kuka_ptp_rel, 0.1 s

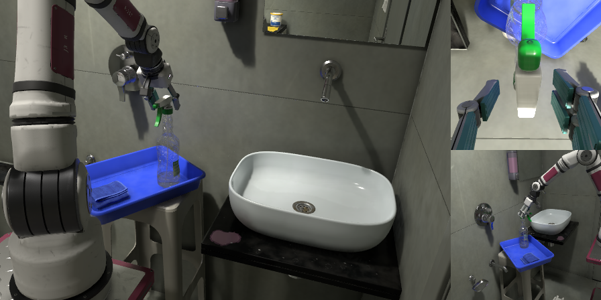R joints -30 23 -27 107 17 21 -7, 910 77 995, 53 1 -85, -1 100 0, 60. Torso joints 338. Camera -118 -404 1382, 87 24 -43, 29 -96 5

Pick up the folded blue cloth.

PTP_REL {A1 -0.49, A2 -0.89, A3 -0.38, A4 0.99, A5 -0.40, A6 0.39, A7 0.29}
